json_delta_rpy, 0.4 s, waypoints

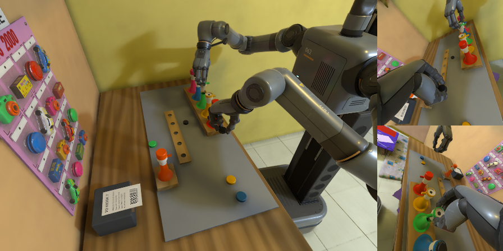R 509 -213 175, -3 -2 -100, 50 87 -4, 25, tips 17 27 123, 25 68 124, 6 69 124, -14 43 56. L 525 148 194, 0 -1 -100, -61 79 -1, 17, tips 17 -28 124, 25 -61 125, 6 -61 124, -14 -43 57. Base. Camera 702 615 626, -10 -75 -65, -99 16 -3

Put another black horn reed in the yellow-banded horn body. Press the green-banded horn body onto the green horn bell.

{"right": {"position": {"x": -0.1, "y": -0.2, "z": -21.4}, "rotation": {"roll": 0.1, "pitch": 0.2, "yaw": 0.5}, "grip": 0.11, "thumb": {"thumb_x": 2.7, "thumb_y": 26.2, "thumb_z": -9.0}, "index": {"index_x": -1.0, "index_y": -12.4, "index_z": -3.2}, "middle": {"middle_x": 0.0, "middle_y": -14.2, "middle_z": -5.2}, "ring": {"ring_x": 0.1, "ring_y": 0.0, "ring_z": -0.1}}, "left": {"position": {"x": 0.3, "y": 0.1, "z": 0.2}, "rotation": {"roll": 0.2, "pitch": -0.2, "yaw": 0.1}, "grip": 0.03, "thumb": {"thumb_x": 0.3, "thumb_y": -2.4, "thumb_z": -1.0}, "index": {"index_x": 0.0, "index_y": 2.5, "index_z": -1.1}, "middle": {"middle_x": 0.0, "middle_y": 1.0, "middle_z": 0.0}, "ring": {"ring_x": 0.1, "ring_y": 1.5, "ring_z": 4.0}}, "base": {"forward": 0.1, "left": 0.0, "turn_left": 0.0}}
